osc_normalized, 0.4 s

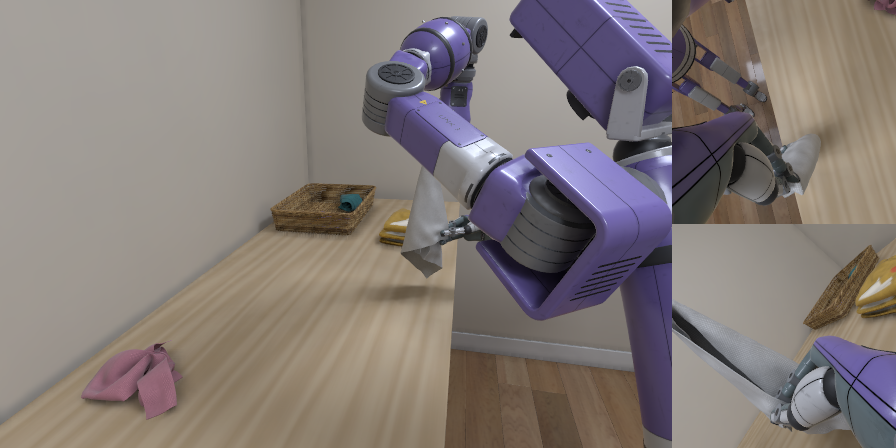R 524 18 982, 4 100 -5, 100 -4 0, 0, tips 15 37 126, 20 49 125, 4 49 126, -13 47 121. L 538 37 1202, 68 -18 -71, 66 -27 70, 0, tips 11 -46 123, 22 -45 124, 4 -52 127, -13 -47 122. Base. Camera -318 634 1333, 88 -36 -30, -38 -92 -3

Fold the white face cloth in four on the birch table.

[-0.005, -0.042, 0.025, -0.053, 0.002, -0.021, 1.00, 0.000, 0.000, 0.000, 0.000, 0.000, 0.000, 0.000, 0.000, 0.000, 0.000, 0.000, 0.000, 0.006, 0.019, 0.001, -0.088, 0.036, 0.099, 1.00, 0.000, 0.000, 0.000, 0.000, 0.000, 0.000, 0.000, 0.000, 0.000, 0.000, 0.000, 0.000, 0.000, 0.000, 0.000]
